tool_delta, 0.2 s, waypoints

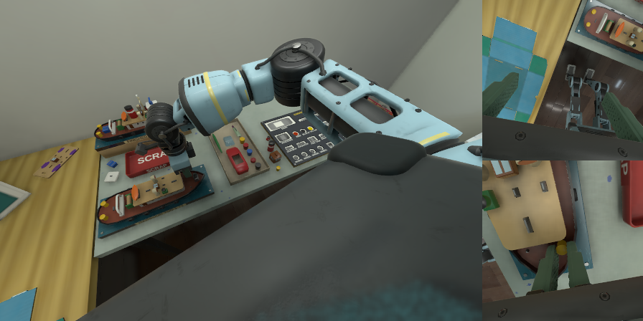R -182 461 284, 0 100 -2, -41 2 91, 13. L -407 115 14, 0 100 0, 84 0 54, 110. Base. Head -32 54. Camera 517, 0 81 58, 100 0 0

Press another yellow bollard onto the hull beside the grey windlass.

R499500510500499500496 L500500500 B500500500
